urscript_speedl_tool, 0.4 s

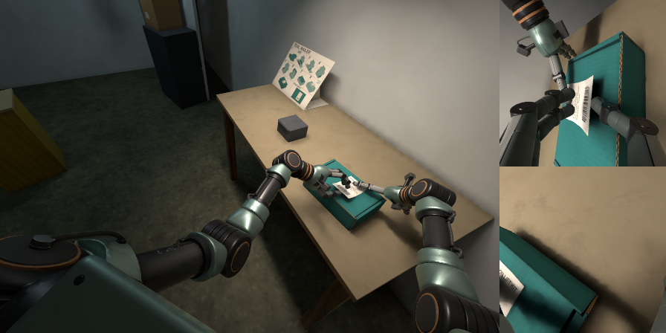R 485 637 470, 3 81 58, 89 25 -39, 126, tips 0 -102 125, 12 102 129, -12 102 129. L 318 574 460, 87 49 -2, -47 81 -35, 20, tips 0 19 145, 12 -18 146, -12 -18 146. Base. Camera 685, 0 71 70, 100 0 0

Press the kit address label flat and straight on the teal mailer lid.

speedl(in_tool([0.000, 0.000, 0.000, 0.00, 0.00, 0.00]), a=5) # right
rq_move(0) # right
set_thumb([0.000, 0.000, 0.000]) # right
set_index([0.000, 0.000, 0.000]) # right
set_middle([0.000, 0.000, 0.000]) # right
speedl(in_tool([0.004, 0.007, -0.008, 0.00, 0.00, 0.00]), a=5) # left
rq_move(215) # left
set_thumb([0.000, 0.000, 0.000]) # left
set_index([0.000, 0.000, 0.000]) # left
set_middle([0.000, 0.000, 0.000]) # left
set_base([0.000, 0.000, 0.000])
